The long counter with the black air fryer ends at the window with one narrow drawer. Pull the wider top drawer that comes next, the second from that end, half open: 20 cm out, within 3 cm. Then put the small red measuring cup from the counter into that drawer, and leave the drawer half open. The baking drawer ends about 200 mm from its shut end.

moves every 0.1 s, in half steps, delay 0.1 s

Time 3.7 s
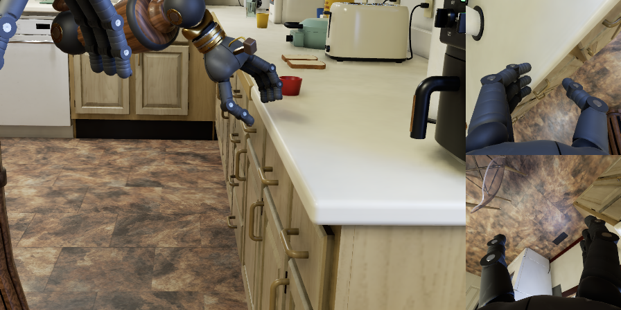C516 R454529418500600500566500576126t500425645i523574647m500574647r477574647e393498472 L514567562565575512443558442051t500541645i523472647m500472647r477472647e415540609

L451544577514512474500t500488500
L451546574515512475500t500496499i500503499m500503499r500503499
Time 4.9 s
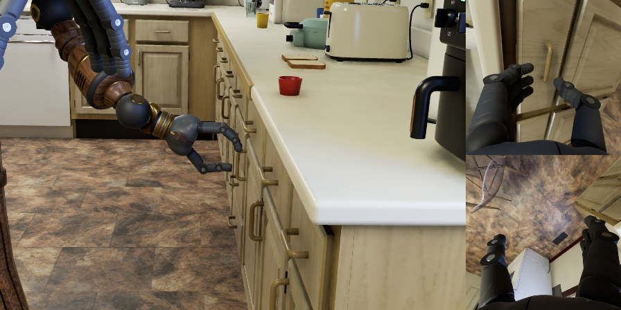C516 R454529418500600500566500576126t500425645i523574647m500574647r477574647e393498472 L502605597592538494462592494033t500526645i523475646m500475646r477475646e394531644

L531526507510522493500
L525516501507516496500
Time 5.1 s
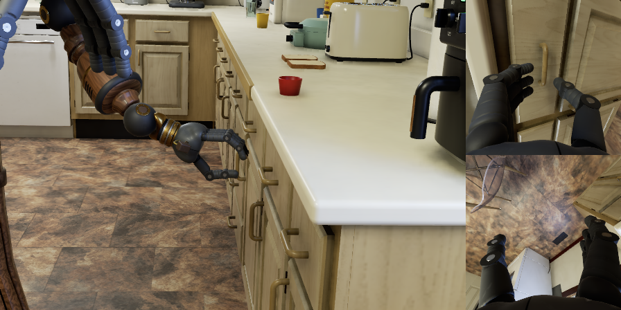C516 R454529418500600500566500576126t500425645i523574647m500574647r477574647e393498472 L506609598593535487465594502033t500527645i523475646m500475646r477475646e399532645

L516508499506510497500
L507502499
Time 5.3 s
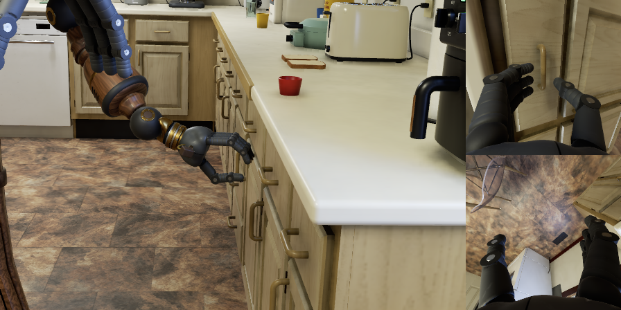C516 R454529418500600500566500576126t500425645i523574647m500574647r477574647e393498472 L508610598592534483466594506033t500527645i523475646m500475646r477475646e402532646

hold
L500498500
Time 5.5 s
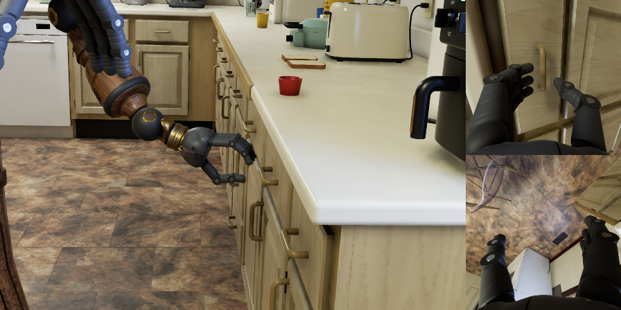C516 R454529418500600500566500576126t500425645i523574647m500574647r477574647e393498472 L509610597592534482466594507033t500527645i523475646m500475646r477475646e403532645

hold
hold
L518506502t500496500i500505500m500505500r500505500
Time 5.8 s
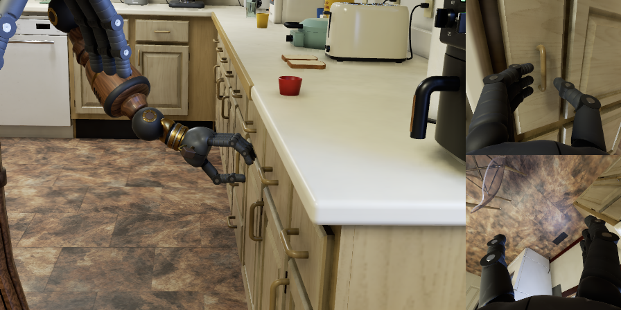C516 R454529418500600500566500576126t500425645i523574647m500574647r477574647e393498472 L509610597592534482466594507033t500527645i523475646m500475646r477475646e404532646

L535512503
L541514500t500495500
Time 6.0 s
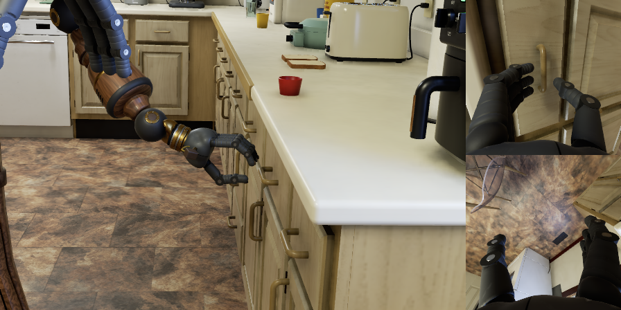C516 R454529418500600500566500576126t500425645i523574647m500574647r477574647e393498472 L512611598592534482466594507031t500525645i523477647m500477647r477477647e405533645

L540512499t500496500i500505500m500505500r500505500
L534510499t500496500i500505500m500505500r500505500
